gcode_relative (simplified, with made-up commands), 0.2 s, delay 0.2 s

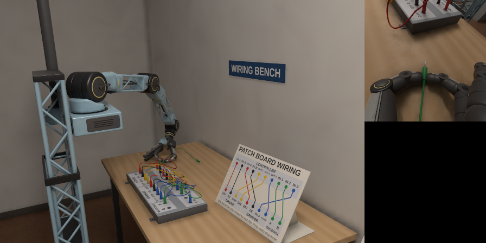R 533 393 9, -50 -54 -68, -81 57 14, 6, tips 0 -17 156, 30 118 163, 0 12 157, -30 121 160. Base. Camera -148 -1488 765, 39 89 -24, 91 -41 -5

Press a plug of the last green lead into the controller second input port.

G91 G1 X0.2 Y-0.1 Z7.1 A0.0 B0.0 C0.0 S0.3
M100 (thumb) 0.0 1.2 -0.2
M100 (index) 0.0 -4.3 2.6
M100 (middle) 0.0 -1.4 -0.4
M100 (ring) 0.0 -1.9 1.6
